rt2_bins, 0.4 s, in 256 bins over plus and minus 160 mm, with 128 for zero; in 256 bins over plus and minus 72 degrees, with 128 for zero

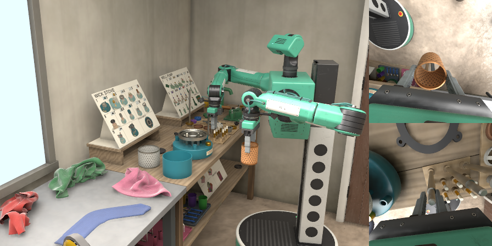R 442 -100 879, 0 0 -100, -29 -96 0, 21. L 238 503 994, -1 0 -100, 26 97 0, 68. Base. Camera 256 2037 1570, 16 -94 -30, -99 -17 0

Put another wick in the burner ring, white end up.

0 127 126 126 128 128 128 207 128 128 128 128 128 128 121 128 128 128
